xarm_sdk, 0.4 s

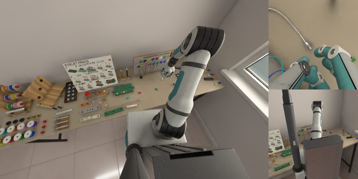R 558 -194 92, -1 2 -100, -40 92 2, 38, tips 0 28 100, 15 -5 146, 15 21 147, -15 21 147, -15 -5 147. Base. Camera 8 180 837, 48 -4 -88, -8 -100 0
arm.set_servo_cartesian([558.4, -193.7, 91.7, 179.0, 0.0, -156.3])
arm.set_gripper_position(202)
arm.move_thumb(0.0, 28.1, 100.2)
arm.move_index(15.2, -4.7, 146.4)
arm.move_middle(15.4, 21.0, 146.5)
arm.move_ring(-15.3, 21.4, 147.0)
arm.move_little(-15.5, -5.3, 146.6)
base.move(0.0, 0.0, 0.0)

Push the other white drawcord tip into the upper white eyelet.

arm.set_servo_cartesian([577.6, -200.1, 55.3, 178.9, -0.1, -157.0])
arm.move_thumb(0.0, 27.9, 100.8)
arm.move_index(15.4, -4.8, 147.1)
arm.move_middle(15.5, 21.3, 147.1)
arm.move_ring(-15.3, 21.5, 147.0)
arm.move_little(-15.5, -5.4, 146.6)
base.move(0.1, 0.0, 0.0)
